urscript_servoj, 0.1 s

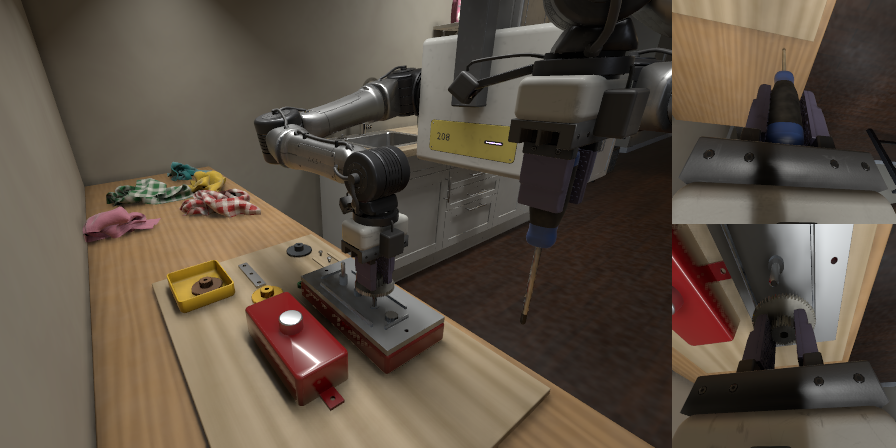R joints 79 7 -92 98 79 -88 3, 431 79 122, 0 0 -100, -100 3 0, 24. L joints 94 65 -75 123 102 -104 149, 407 303 317, 0 0 -100, -100 3 0, 29. Torso joints 382. Base. Camera 761 436 427, -53 -75 -40, -80 59 -3
servoj([1.3842, 0.1177, -1.6029, 1.7110, 1.3766, -1.5442, 0.0555]) # right
rq_move(191) # right
servoj([1.6453, 1.1312, -1.3106, 2.1545, 1.7836, -1.8238, 2.5953]) # left
rq_move(177) # left
set_torso([0.382])
set_base([0.000, 0.000, 0.0000])

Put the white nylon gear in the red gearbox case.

servoj([1.3799, 0.1172, -1.6065, 1.7090, 1.3717, -1.5410, 0.0550]) # right
rq_move(254) # right
rq_move(254) # left
set_base([0.000, 0.000, -0.0004])
